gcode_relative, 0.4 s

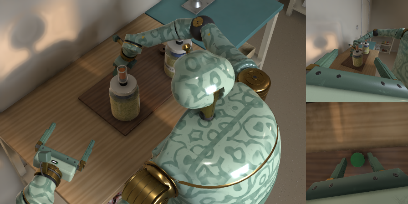R 655 -224 33, 38 6 -92, 14 -99 0, 63. L 337 256 368, 41 -91 -7, -89 -38 -25, 110. Base. Camera -262 568 1331, 42 -46 -79, -74 -67 0

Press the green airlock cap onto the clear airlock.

T1 G91 G1 X0.6 Y0.1 Z-2.3 A0.0 B0.0 C-0.5 S22.8
